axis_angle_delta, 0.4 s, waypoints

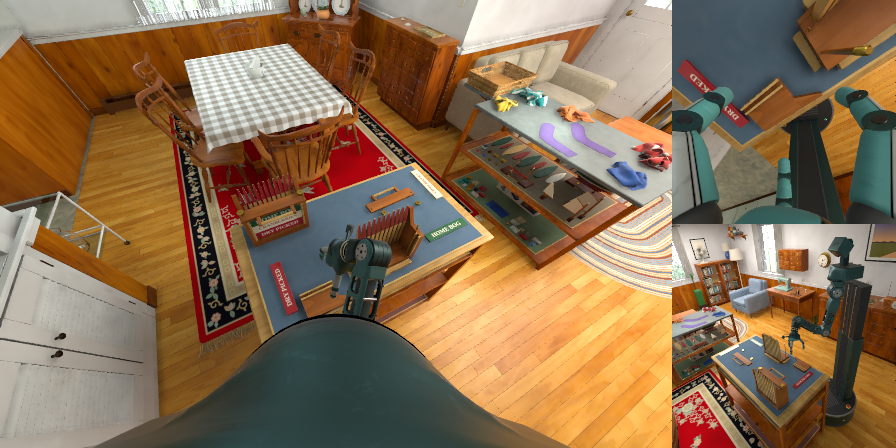R 421 -4 1035, 4 10 -99, -67 -73 -10, 129, tips 0 -73 153, 63 36 153, -63 37 153. Base. Camera 104 1 1726, 59 1 -81, 1 -100 0

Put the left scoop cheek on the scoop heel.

position: -3.4 5.5 -11.9; rotation: -0.57 0.16 0.81 10.7; gripper: 13.0; thumb: 0.0 0.0 0.0; index: 0.0 0.0 0.0; middle: 0.0 0.0 0.0
base: 0.0 0.0 0.0
